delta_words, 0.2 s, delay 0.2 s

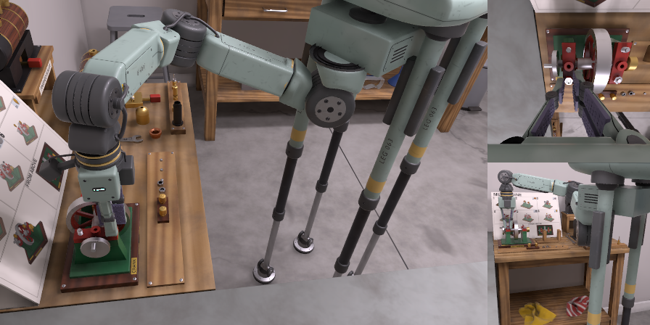R -177 546 455, 0 100 0, -17 0 99, 14. Base. Camera 666, 6 65 76, 100 -9 0

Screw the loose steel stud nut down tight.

R near 3 cw 46 close 5 B500500500
